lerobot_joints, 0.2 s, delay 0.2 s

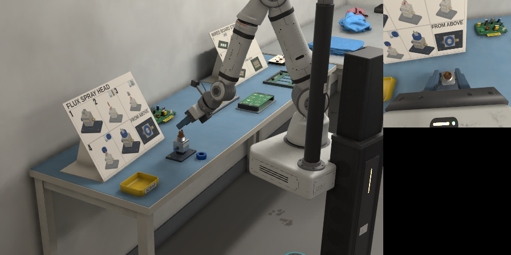R joints -50 17 145 -134 32 -17, 407 286 132, 68 23 -69, 31 -95 -1, 40. Torso joints 486. Camera -1068 1532 918, 70 -61 -38, -66 -75 0
{"j1.pos": -50.5, "j2.pos": 17.2, "j3.pos": 144.8, "j4.pos": -133.9, "j5.pos": 32.0, "j6.pos": -17.3, "grip.pos": 36, "t1.pos": 486.0}

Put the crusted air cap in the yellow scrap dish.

{"j1.pos": -50.1, "j2.pos": 19.8, "j3.pos": 144.1, "j4.pos": -136.3, "j5.pos": 33.2, "j6.pos": -14.8, "grip.pos": 28, "t1.pos": 485.9}
